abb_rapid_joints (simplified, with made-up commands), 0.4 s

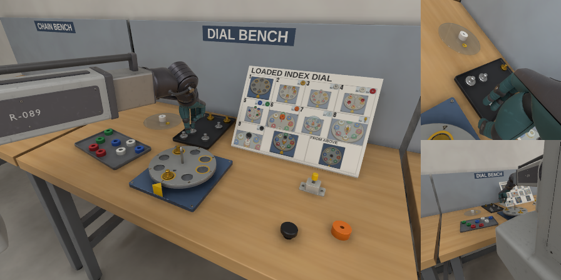R joints 19 87 76 28 -61 -51, 668 -126 104, -1 0 -100, 92 40 0, 22, tips 15 29 122, 24 66 123, 6 66 123, -9 31 78, -18 32 70. Torso joints 618. Base. Camera 41 -588 494, 74 45 -50, 50 -86 -3
MoveAbsJ [19.4,86.6,76.5,27.9,-61.2,-50.9], v10, fine, tool0;
g_MoveTo 21.6;
Set_thumb [14.7,29.0,122.1];
Set_index [23.8,65.5,123.3];
Set_middle [6.4,65.7,122.6];
Set_ring [-8.8,31.1,78.3];
Set_little [-17.9,32.2,69.9];
Set_torso [617.6];
Set_base [0.0,0.0,0.0];

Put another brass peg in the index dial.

MoveAbsJ [15.1,86.6,150.2,19.2,-54.1,-32.8], v800, fine, tool0;
g_MoveTo 21.8;
Set_thumb [14.9,28.9,122.1];
Set_index [23.8,65.7,123.2];
Set_middle [6.4,65.8,122.6];
Set_ring [-9.1,31.4,76.9];
Set_little [-17.6,32.3,70.7];
Set_base [0.1,0.0,0.0];
